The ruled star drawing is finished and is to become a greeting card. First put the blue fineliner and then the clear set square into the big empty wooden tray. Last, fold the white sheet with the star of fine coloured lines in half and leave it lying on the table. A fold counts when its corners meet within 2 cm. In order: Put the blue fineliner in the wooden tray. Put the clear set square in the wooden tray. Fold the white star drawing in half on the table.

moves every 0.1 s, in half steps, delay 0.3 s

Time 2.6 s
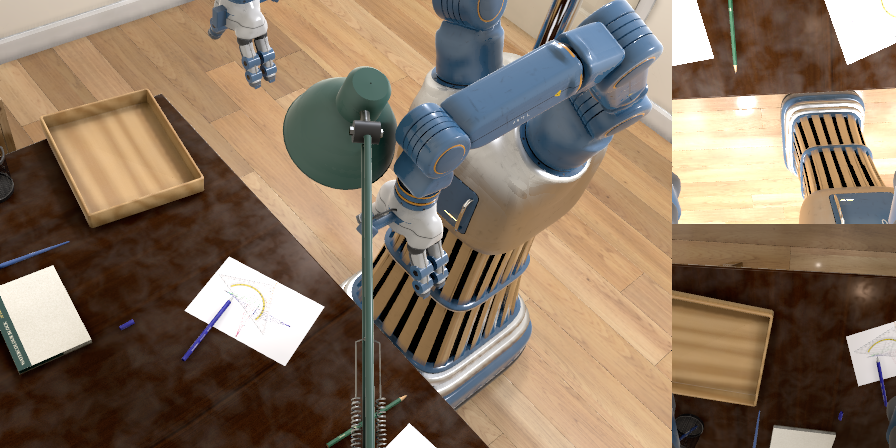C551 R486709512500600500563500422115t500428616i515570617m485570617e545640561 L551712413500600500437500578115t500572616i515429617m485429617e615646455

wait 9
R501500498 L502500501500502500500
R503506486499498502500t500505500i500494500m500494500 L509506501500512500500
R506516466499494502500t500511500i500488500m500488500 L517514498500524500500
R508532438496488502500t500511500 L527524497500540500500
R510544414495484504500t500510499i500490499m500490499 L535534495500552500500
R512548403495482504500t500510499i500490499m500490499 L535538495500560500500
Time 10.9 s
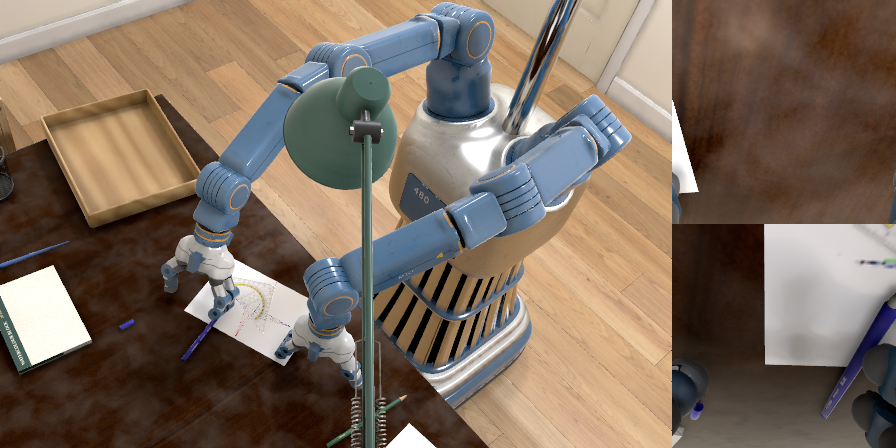C551 R475788437482589459589497454078t500449616i515550617m485550617e531719517 L532790408505600497588494453115t500572616i515429617m485429617e596712440

R502514501i501499501 Li499501500m499501500
R500514500
R498500499 L498500499500500500500m500502500
Ri503499501 Li500502500m500502500
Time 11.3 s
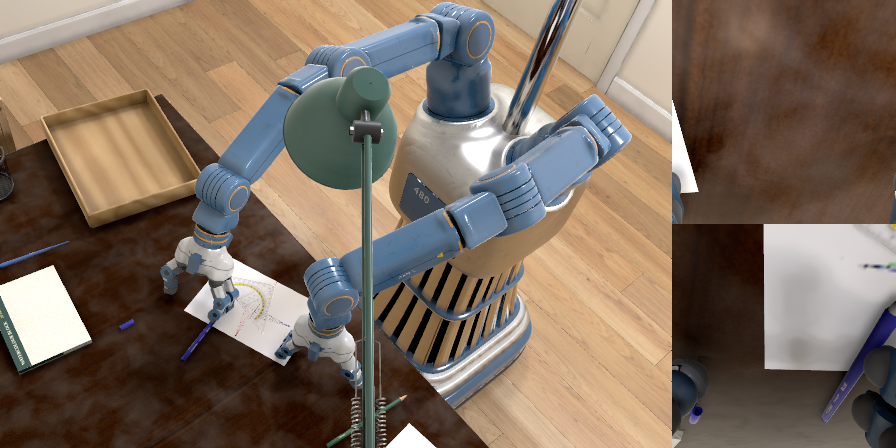C551 R475789437482589459589496454078t500449616i514550617m485550617e531720517 L532790408505600497588494453115t500572616i515429618m485429618e596712440

Li500501500m501500500
R502502501 Li501500500
Ri502499501 L502500501
hold
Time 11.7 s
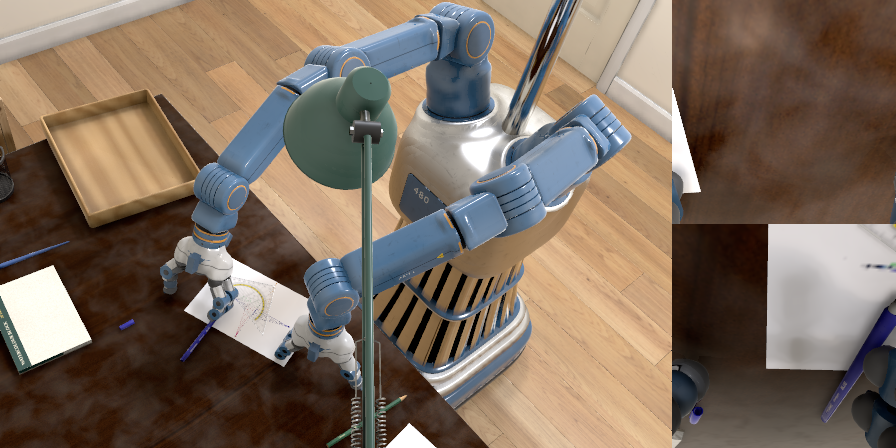C551 R475789437483589459589496454078t500449616i515550617m485550617e531720517 L532790408504600497588495453115t500572616i514430618m484431618e596712440

Ri502498501
hold
Ri503499500
hold
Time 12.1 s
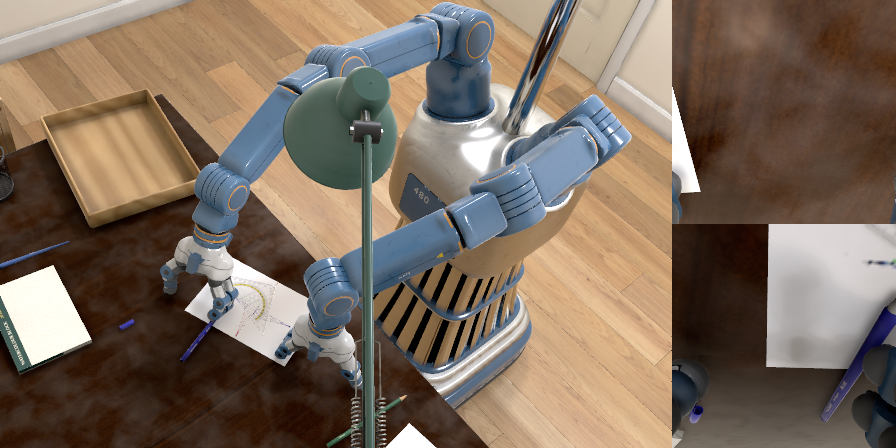C551 R475788437482589459589496454078t500449616i515550618m485550617e531719517 L532790408504600497588495453115t500572616i515430617m485430617e596711440

R502504504 L502502504
R506504510503500502500 L506504510499500497500i501500500
R510504519 L512506519500500496500
R515504530 L517506531
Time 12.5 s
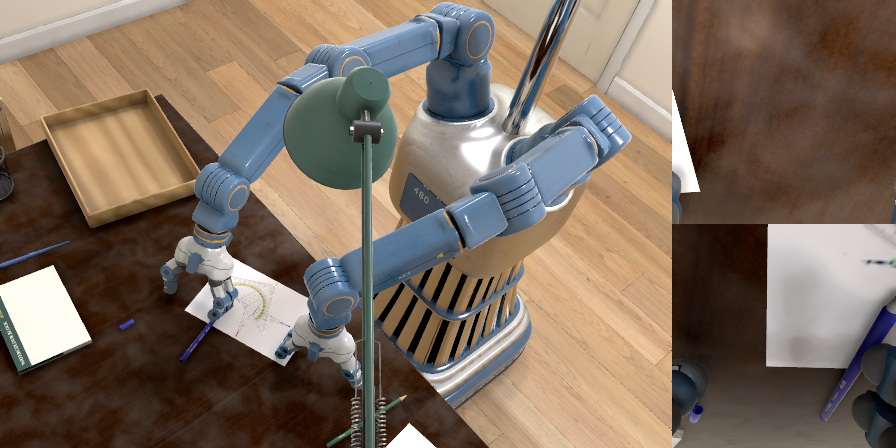C551 R475788437482589459589496454078t500449616i515549618m485550617e531719517 L532790408504600497588495453115t500572616i515430617m485430617e596711440

R519504539 L522506538
R523504543 L524504542
R525504544502500501500i503500500 L524504542i502502501
R523504543 L524506542
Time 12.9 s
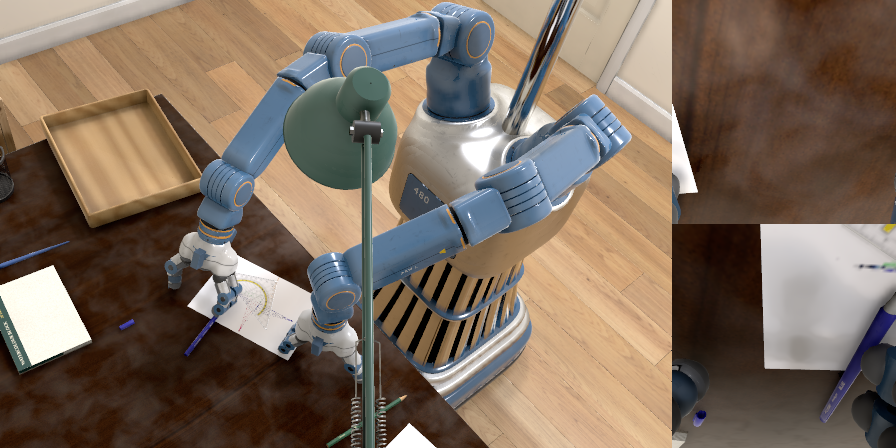C551 R477788440482590460589497454078t500449616i515549618m485550617e530713521 L534790412505600497588494453115t500572616i515428617m485429617e598708440

R523504543 L523504543
R523504543 L523504543
R523504543 L523504543i502503501m500502501
R523504543 L524504542
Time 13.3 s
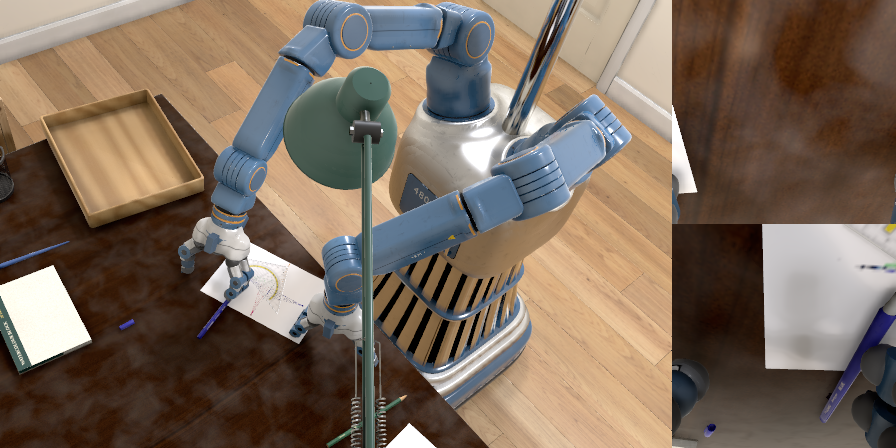C551 R482788451481590460589498454078t500449616i515549618m485550617e529699529 L540790422505600497588494453115t500572616i515428617m485428617e603698440

R522504542 L524504542
R522504542i503501499 L523504541
R519502536 L521504535i502503502m501502501
R513498526 L516498525
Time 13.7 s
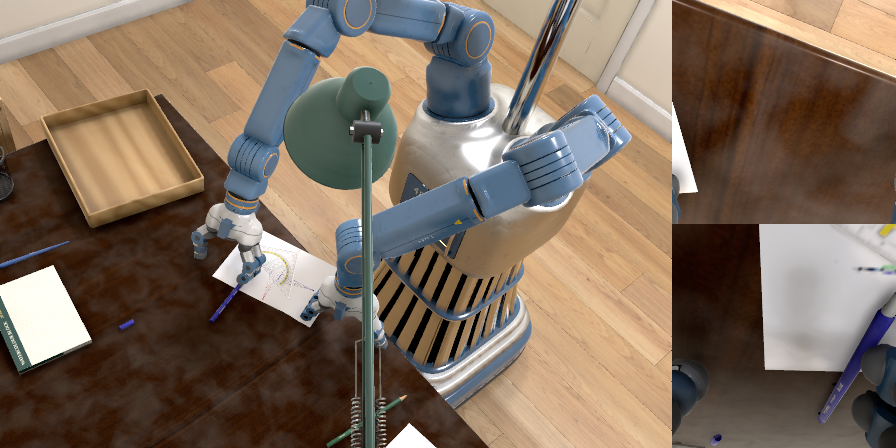C551 R487788458481590460589498454078t500449616i515549617m485550617e529693533 L544790430505600497588494453115t500572616i515429617m484429617e605693441

R507490516i503500500 L507488516
R503476506 L502472508
R502466501i500500501 L501462503i499500500m500499500
R503470499i498500500 L502466501i498498499
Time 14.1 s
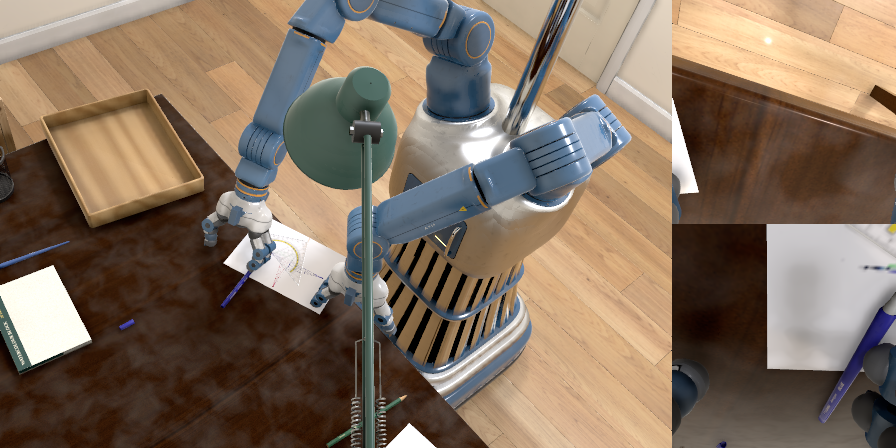C551 R490788466481590460589498454078t500449616i516550617m485550617e530688537 L548790437505600497588494453115t500572616i516430618m485429617e606688443

R500480500i498500500 L500478500
R500490500 L498490499
Ri499500500 L500496500
hold
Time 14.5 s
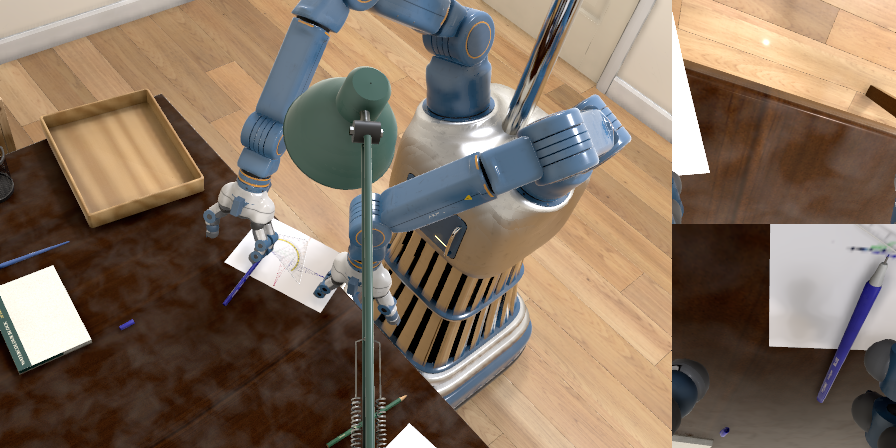C551 R491782466481590460589498454078t500449616i517550617m485550617e532684539 L548783438506600497588493453115t500572616i516431618m485429618e608684445

hold
R505500496504500493500t500505499i500495499m500495499
R510502490509498484500t500510495i500489495m500489495
R514502483513496473500t500512494i500487494m500487494
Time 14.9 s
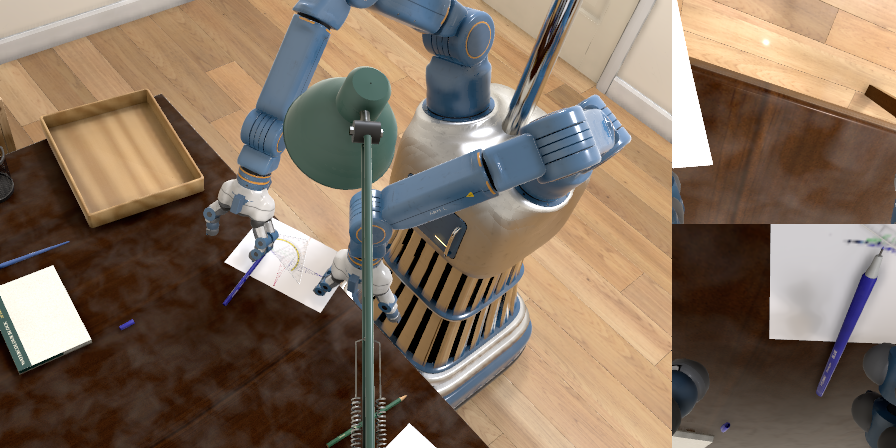C551 R491781466481590460589498454078t500449616i516550617m485550617e532683539 L548782438506600497588493453115t500572616i515429618m485429618e608684445

R517502478518494464500t500513493i500487493m500487493
R518502476518494464500t500512495i500488496m500488496
R520502477517494466500t500511497i500488498m500488498
R519504479519494467500t500510499i500489499m500489499
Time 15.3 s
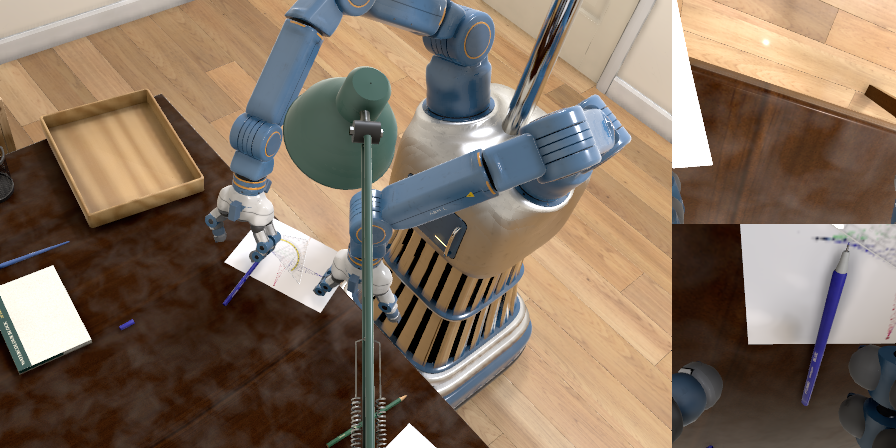C551 R493782463496595468588488455059t500459612i516540613m485540613e529688538 L548782438506600497588493453115t500572616i515429618m485429618e608684445

R518510480517496471500i500491499m500493499
R511522488511498481500t500505499m500494499
R505530496505498491500t500506500i500495500m500495500
R502528501t500503498i500498499m500497499
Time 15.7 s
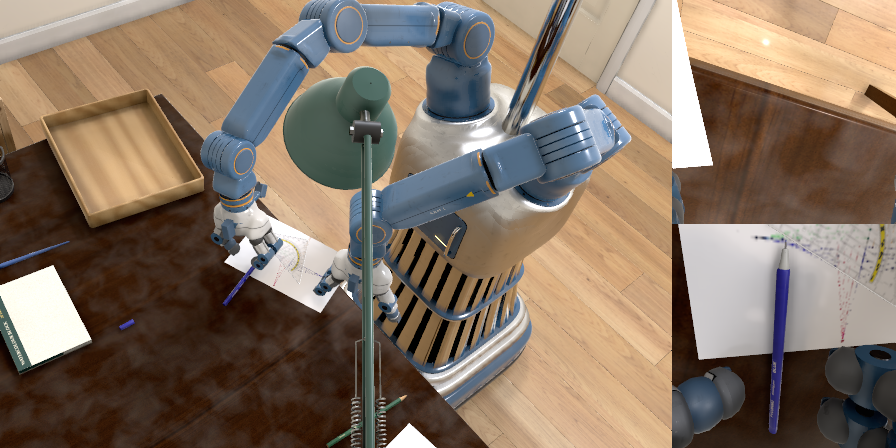C551 R497783458522596481585472456035t500470608i516528610m485527610e527703530 L548782438506600497588493453115t500572616i515429618m485429618e608684445

R502522501t500502500i500498500m500498500
R500512500t500502499i500498499m500498499
Rt500505498i500496498m500496498
Rt500501500i500499500m500499500
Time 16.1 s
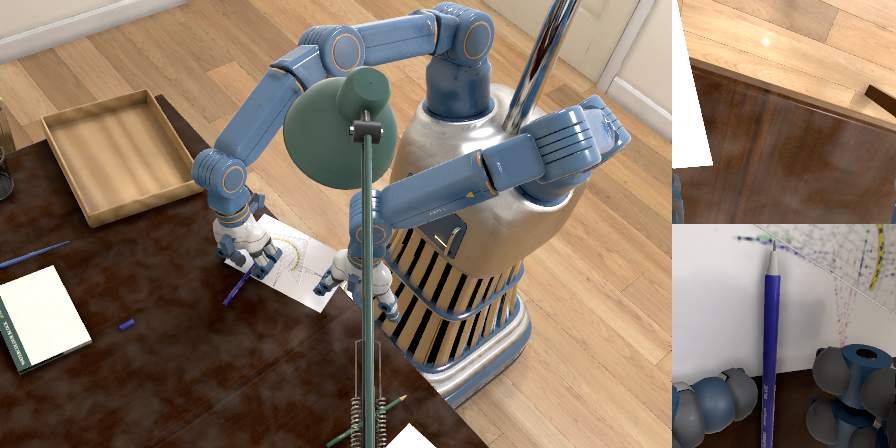C551 R498789457529595485584468456025t500476607i516523609m485523609e527713524 L548782438506600497588493453115t500572616i515429618m485429618e608684445

Rt500502499i500498499m500498499
Rt500499501i500501501m500501501
Rt500499501
Rt500501501i500499501m500499501
R499502502t500501500i499500500m500499500
R499504502t500501500i500499500m500499500
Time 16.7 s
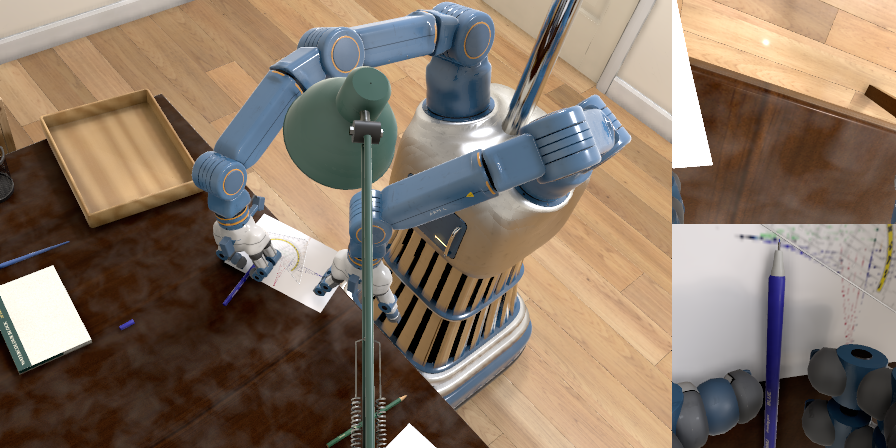C551 R498790457529595485584468456021t500478607i516521609m485521609e527714524 L548782438506600497588493453115t500572616i515429618m485429618e608684445

R502506501t500501500i500499500m500499500
R502506501
R500508500
R500508500
R502498501t500499501
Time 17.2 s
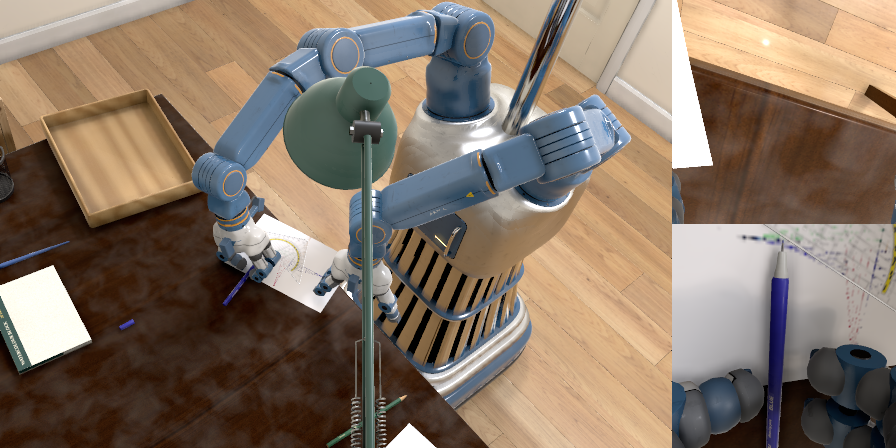C551 R498791457529595485584468456019t500479607i515520609m485520609e527715524 L548782438506600497588493453115t500572616i515429618m485429618e608684445

hold
hold
R500500500
hold
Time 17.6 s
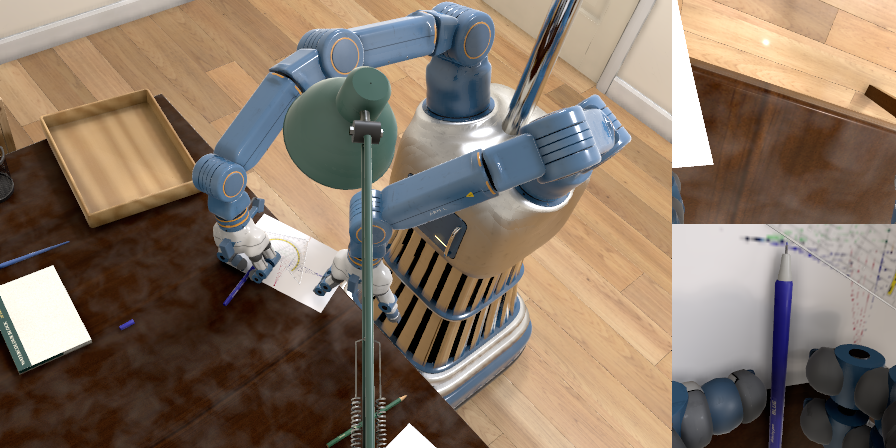C551 R498791457528595485584468456018t500480607i515520609m485520609e527715524 L548782438506600497588493453115t500572616i515429618m485429618e608684445

hold
R500502500499500497500t500501500i500498500m500498500
Rt500504500i500495500m500495500
R500504500498500499500
R501504498t500504501i500495500m500495500
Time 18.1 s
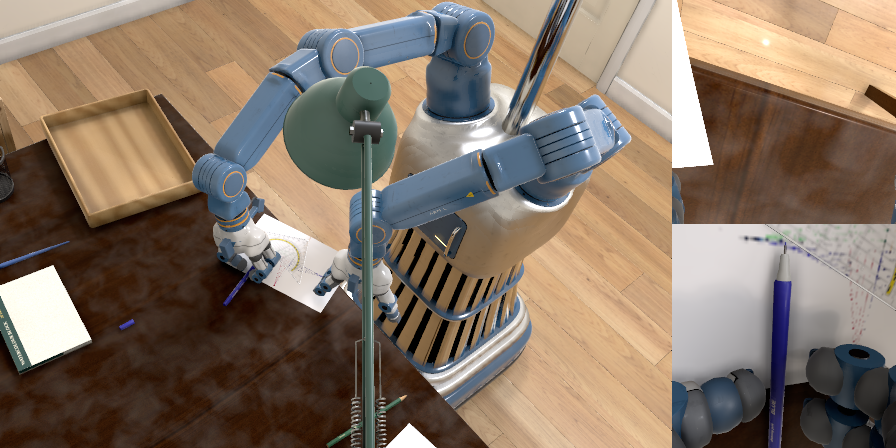C551 R498791457529595485584468456018t500479607i515520609m485520609e527715524 L548782438506600497588493453115t500572616i515429618m485429618e608684445

Rt500504501i500495501m500495501
R503504499t500504501i500494503m500494503
Rt500504501i500494502m500494502
Rt500505500i500501499m500493500
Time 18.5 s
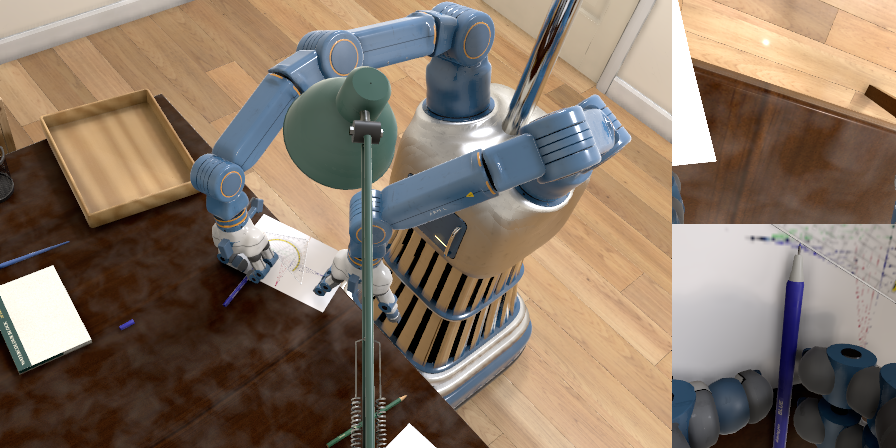C551 R498792457529594484583467456009t500484607i515515609m485515609e527716524 L548782438506600497588493453115t500572616i515429618m485429618e608684445

R499508502t500505500m500494499
Rt500505500i500503499
Rt500505500m500501501
Rt500501499i500498501m500499499
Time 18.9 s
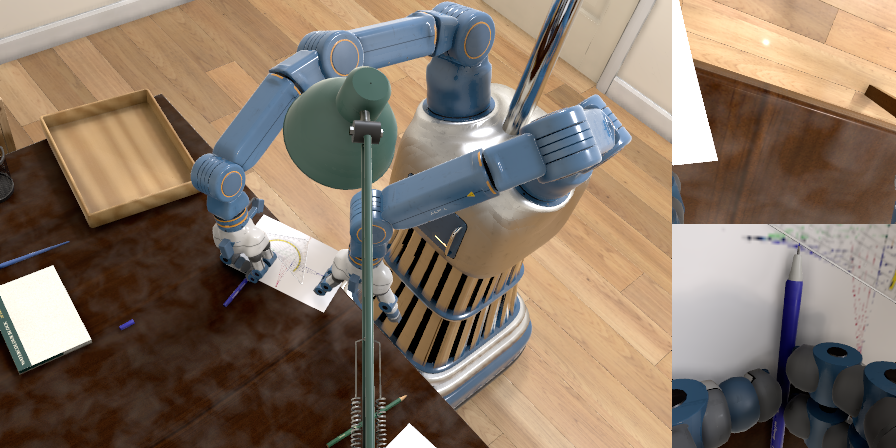C551 R498791457530594484583466456000t500488608i515510610m485510612e527716523 L548782438506600497588493453115t500572616i515429618m485429618e608684445

Rt500503497i500495501m500497498
hold
Rm500496498
hold
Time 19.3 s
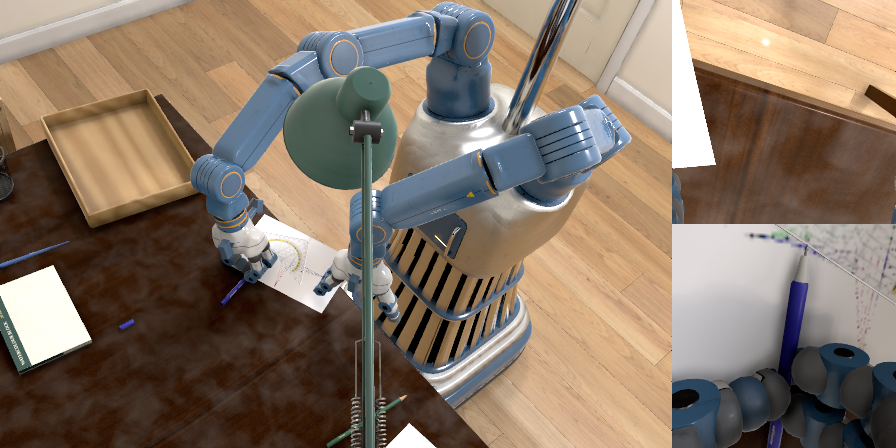C551 R498792457530594484583466456000t500491609i515513610m485509612e527717524 L548782438506600497588493453115t500572616i515429618m485429618e608684445

hold
R502498501
R502492501
R500486500
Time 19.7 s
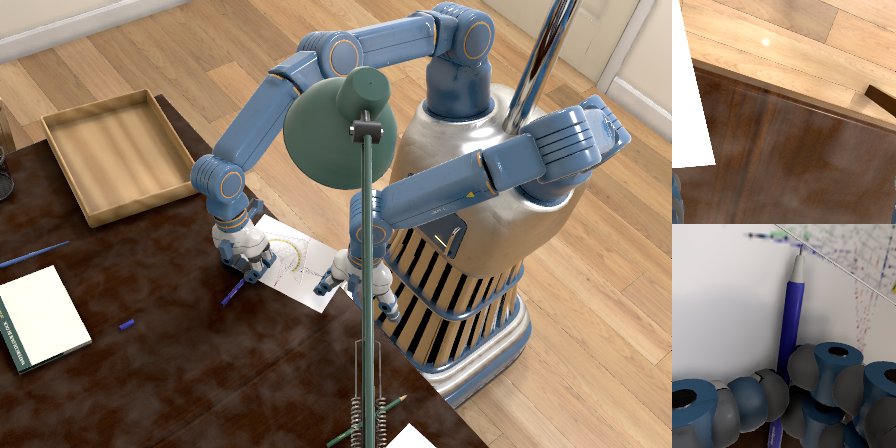C551 R498792457530594484583466456000t500491608i515511612m484509612e527717524 L548782438506600497588493453115t500572616i515429618m485429618e608684445

R500484500
R500484500
R502484501
R502474501
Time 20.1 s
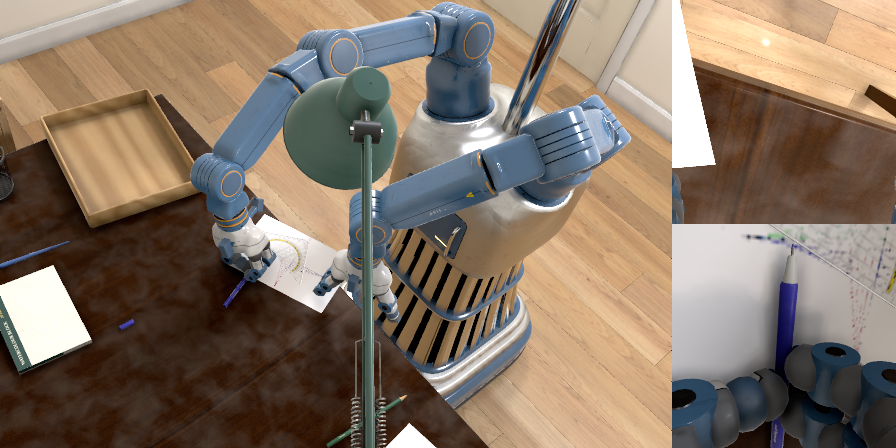C551 R498791457530594484583466456000t500490609i515510611m484509612e527715524 L548782438506600497588493453115t500572616i515429618m485429618e608684445

R500468500
R500476500
hold
hold
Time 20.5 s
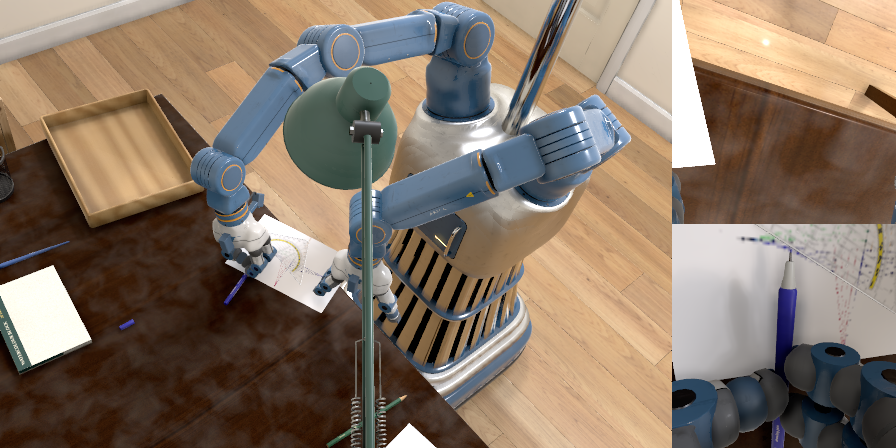C551 R498786457530594484583466456000t500490609i515510611m484509612e527712524 L548782438506600497588493453115t500572616i515429618m485429618e608684445

hold
R490494513501512498500 L505506507
R476488526503526499500 L508514514
R459478543504544500500 L511524518
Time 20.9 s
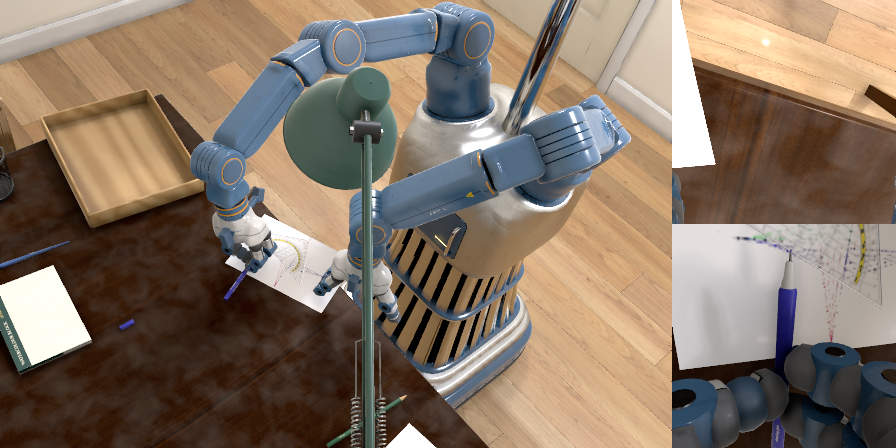C551 R498784457530594484583466456000t500490609i515510611m484509612e527711525 L548782438506600497588493453115t500572616i515429618m485429618e608684445

R448472558504558500500 L509530517500498500500
R443468564504564500500 L506528510
R440470565504564500500 L502522504
R439474566504566500500 L501514498
